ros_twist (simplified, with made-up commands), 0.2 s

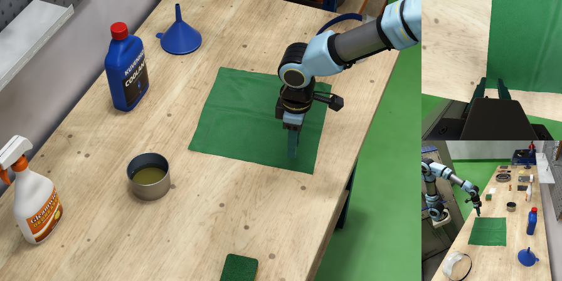R 484 -384 62, 0 1 -100, -59 -81 -1, 25. Camera 929 447 1164, -19 -63 -75, -94 34 -4

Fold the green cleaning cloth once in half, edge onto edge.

twist: {linear: {x: -0.037, y: 0.022, z: -0.022}, angular: {x: 0.00, y: -0.01, z: 0.02}}
gripper: {position: 0.025}
